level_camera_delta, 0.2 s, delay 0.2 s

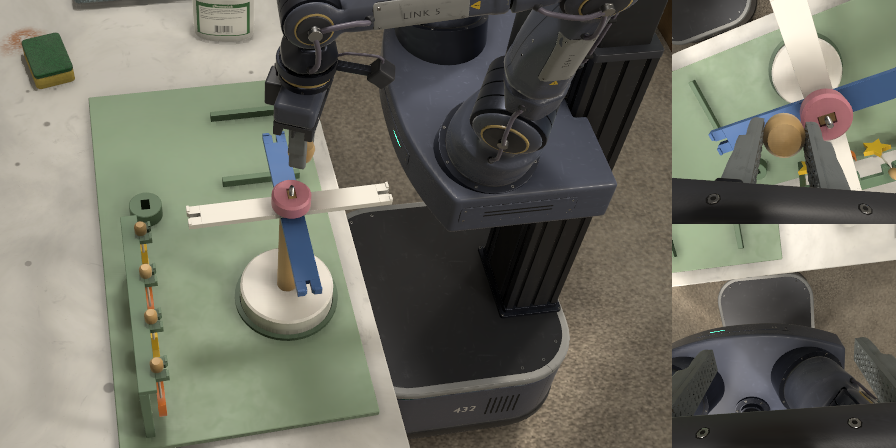R 65 885 1269, 0 100 0, -18 0 98, 110. L 20 932 852, 0 100 0, -23 0 -97, 31. Camera 1216, 5 78 62, 100 -7 0

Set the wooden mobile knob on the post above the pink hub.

L498500497499500498469
